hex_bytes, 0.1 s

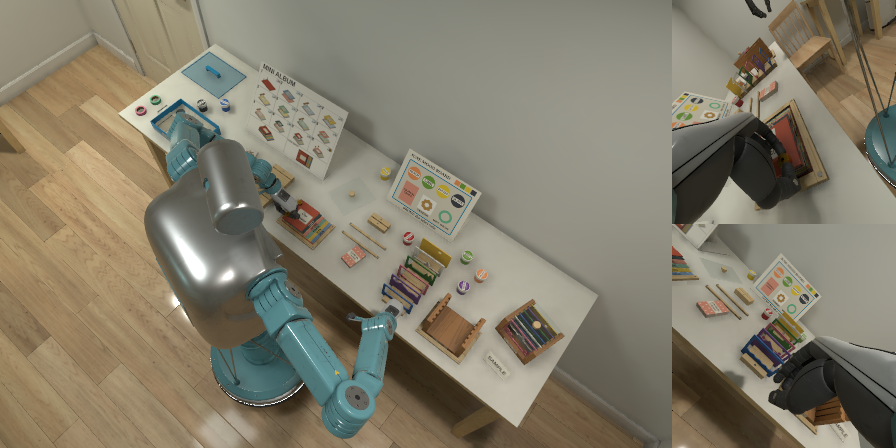R 172 1466 487, 0 100 0, 61 0 79, 11, tips 15 33 125, 22 60 126, 4 60 125. L -162 1609 933, 0 100 1, -89 0 46, 5, tips 18 -32 107, 18 -59 107, 6 -45 63. Base. Camera 2438, 1 87 49, 100 -1 0

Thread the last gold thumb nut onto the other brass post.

800800800800800800E138008008008008008008008008008008008008018039D9FFF800800800800800800800800800800800800
